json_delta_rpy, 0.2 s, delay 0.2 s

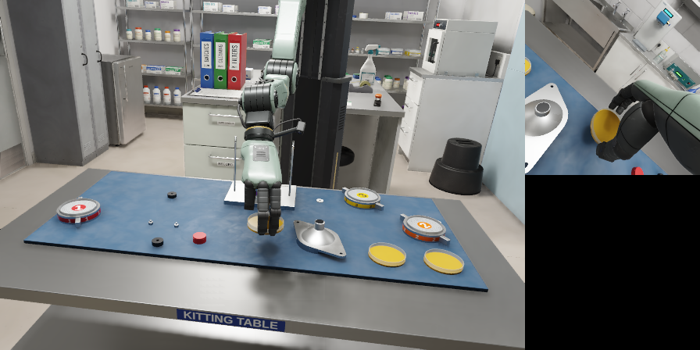R 677 340 92, 1 0 -100, 78 62 1, 75, tips 20 8 148, 31 102 150, 8 103 150, -14 50 71. Base. Camera 1317 778 510, -75 -53 -38, -59 81 4

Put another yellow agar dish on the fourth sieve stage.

{"arm": {"position": {"x": -29.4, "y": -22.3, "z": 18.0}, "rotation": {"roll": 0.0, "pitch": 0.0, "yaw": -1.4}, "grip": 0.52}}
